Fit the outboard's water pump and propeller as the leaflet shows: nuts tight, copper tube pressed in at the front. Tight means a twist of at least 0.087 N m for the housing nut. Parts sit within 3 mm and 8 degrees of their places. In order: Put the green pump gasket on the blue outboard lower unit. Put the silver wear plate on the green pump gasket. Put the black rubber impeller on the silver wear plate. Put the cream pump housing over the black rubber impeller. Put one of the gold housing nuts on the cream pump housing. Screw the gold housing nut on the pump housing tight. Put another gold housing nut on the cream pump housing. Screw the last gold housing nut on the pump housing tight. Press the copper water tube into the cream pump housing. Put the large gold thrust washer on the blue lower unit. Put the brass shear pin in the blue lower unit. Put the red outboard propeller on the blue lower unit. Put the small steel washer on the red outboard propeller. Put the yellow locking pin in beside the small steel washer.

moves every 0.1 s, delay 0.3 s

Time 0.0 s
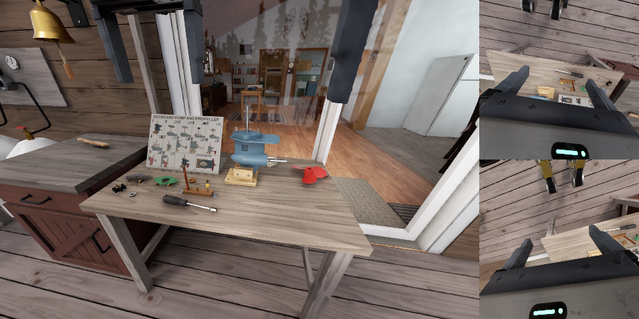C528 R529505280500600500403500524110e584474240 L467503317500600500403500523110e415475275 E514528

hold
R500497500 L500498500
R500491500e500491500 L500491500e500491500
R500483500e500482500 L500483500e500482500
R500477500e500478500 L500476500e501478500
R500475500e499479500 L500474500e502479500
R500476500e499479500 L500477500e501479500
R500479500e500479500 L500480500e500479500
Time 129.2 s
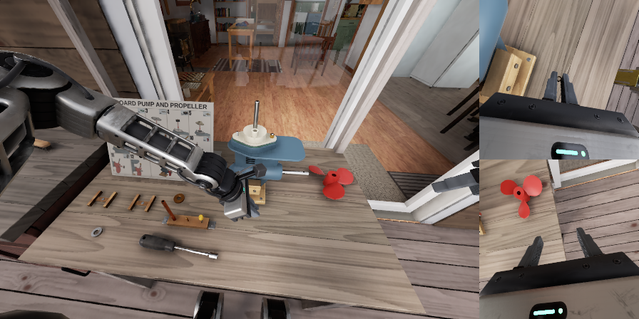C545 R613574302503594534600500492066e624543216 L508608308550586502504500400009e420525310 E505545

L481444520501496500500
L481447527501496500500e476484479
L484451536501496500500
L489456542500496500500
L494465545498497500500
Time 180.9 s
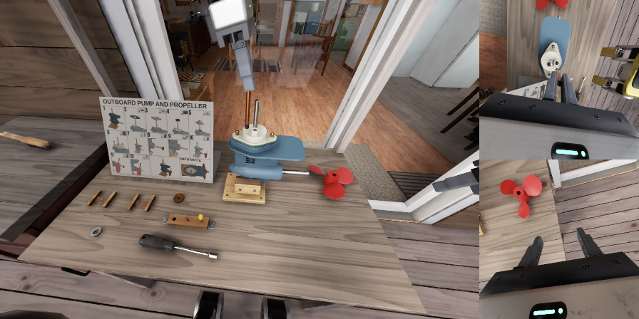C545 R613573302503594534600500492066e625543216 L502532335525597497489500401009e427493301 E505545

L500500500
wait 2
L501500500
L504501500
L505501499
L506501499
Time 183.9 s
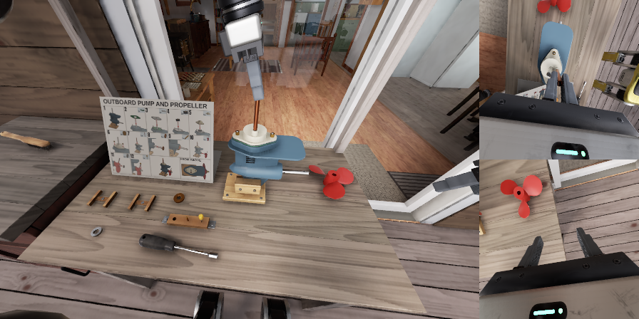C545 R613573303503594534600500492066e625543216 L506538336526597498489500401009e430494302 E505545

L500508500
L500504500
L500500500
L500496500
hold
hold
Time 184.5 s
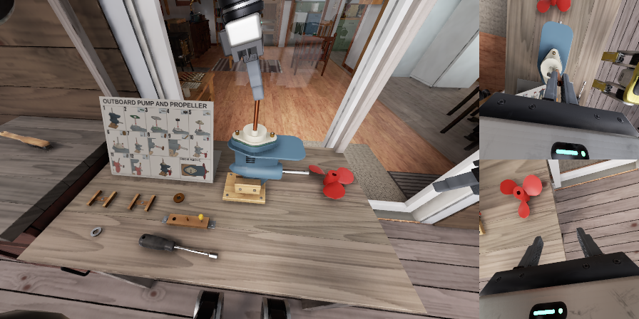C545 R613573302503594534600500492066e625543216 L506537335526597497489500401009e430494302 E505545

hold
hold
hold
L500500500
hold
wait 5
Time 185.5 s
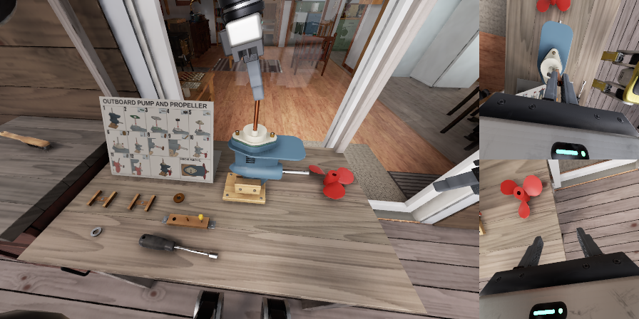C545 R613573302503594534600500492066e625543216 L506538335525597497489500401009e430494302 E505545

hold
hold
hold
hold
hold
L500500500500500500521
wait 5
L497485500
L493470501
L491467500
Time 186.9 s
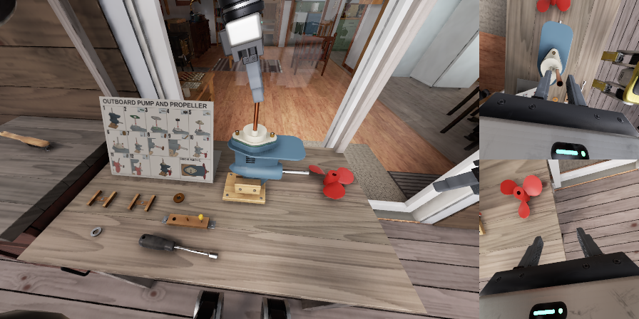C545 R613573302503594534600500492066e625543216 L506537335525597497489500401030e430494302 E505545

L490477500500499500530
L487496500
L482517499500497499500
L476533499500496498500
L472542498501495498500e461516496
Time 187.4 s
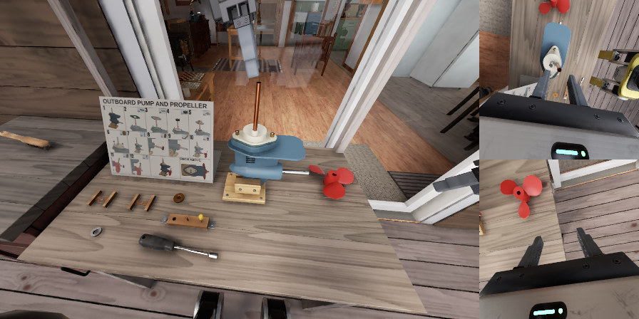C545 R613573302503594534600500492066e625543216 L502525336526597497490500400050e430491300 E505545

L469546498501495498500e460518494
L469548497500495497500e461521493
L469549497500495497500e464522491
L469549497500495498500
L469548497500494498500
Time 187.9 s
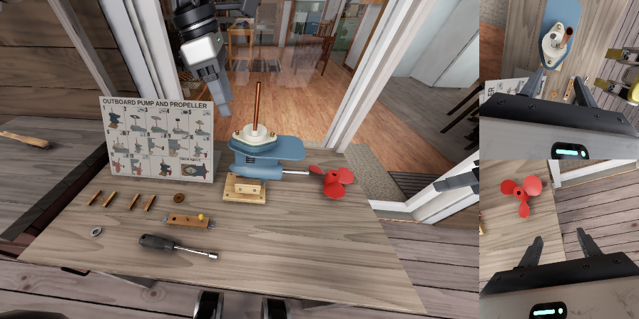C545 R613573303503594534600500492066e625543216 L488545335529596501498501400060e412498298 E505545

L469548497500494498500
L469549497500495498500
L469549497500495498500
L469548497500495497500e477523483
L469548497500495497500e479520482
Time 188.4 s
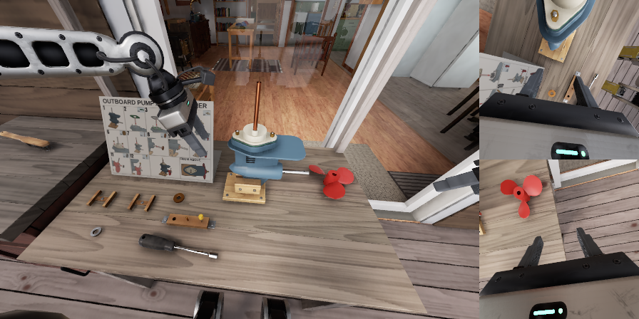C545 R613573302503594534600500492066e625543216 L471572333533594504509501400060e394511293 E505545

L469548497500495498500
L470549497500495498500
L470548497500495498500
L471546497500496498500
L477539498500496499500
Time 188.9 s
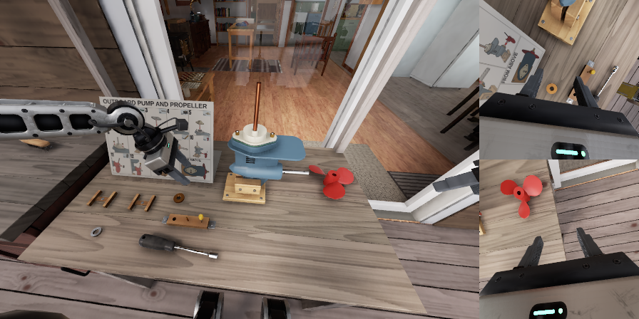C545 R613573302503594534600500492066e625543216 L455599331537593507518501402060e382524284 E505545

L484531498500497499500
L491517499
hold
hold
hold
